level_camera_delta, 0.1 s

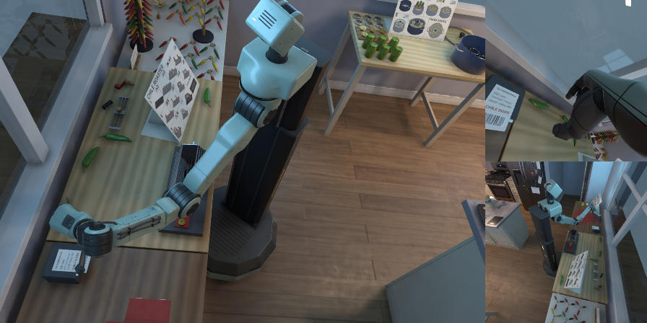R -383 1102 474, -5 89 45, -92 -21 32, 46, tips 19 12 148, 20 101 150, 8 52 90, -14 49 80. Base. Camera 1352, 12 81 57, 99 -15 0

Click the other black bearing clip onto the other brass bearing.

R457500550494516503501t501500501i500501500m500500500r500500500 B500500500
